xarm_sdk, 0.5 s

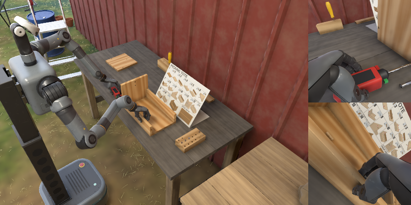R 542 -274 856, -1 -26 -97, 100 -4 0, 11, tips 17 32 123, 25 60 125, 6 60 124, -14 60 121. L 586 159 807, -6 -45 -89, -99 12 0, 35, tips 16 -20 123, 26 -72 124, 6 -72 125, -15 -73 121. Base. Camera -129 -1271 2048, 46 60 -66, 78 -62 -1
right.set_servo_cartesian([541.6, -274.0, 855.9, -179.8, 14.8, 88.0])
right.set_gripper_position(97)
right.move_thumb(16.8, 32.4, 123.2)
right.move_index(24.7, 59.8, 124.7)
right.move_middle(5.6, 60.0, 124.3)
right.move_ring(-13.7, 59.8, 121.1)
left.set_servo_cartesian([586.4, 159.2, 807.5, 179.8, -26.7, -97.0])
left.set_gripper_position(313)
left.move_thumb(16.3, -20.2, 123.3)
left.move_index(25.8, -71.8, 124.4)
left.move_middle(5.6, -72.4, 124.6)
left.move_ring(-14.9, -73.1, 121.4)
base.move(0.0, 0.0, 0.0)

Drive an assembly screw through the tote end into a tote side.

right.set_servo_cartesian([541.7, -274.1, 855.8, -179.8, 14.8, 87.8])
right.set_gripper_position(5)
right.move_thumb(26.0, 80.9, 92.7)
right.move_index(21.7, 28.1, 107.6)
right.move_middle(5.6, 42.4, 115.3)
right.move_ring(-13.7, 51.9, 118.2)
left.set_servo_cartesian([584.9, 161.8, 812.2, 179.3, -26.9, -96.7])
left.set_gripper_position(181)
left.move_thumb(23.4, -72.8, 97.3)
left.move_index(22.8, -39.8, 112.5)
left.move_middle(5.6, -51.4, 117.6)
left.move_ring(-13.9, -65.0, 119.4)
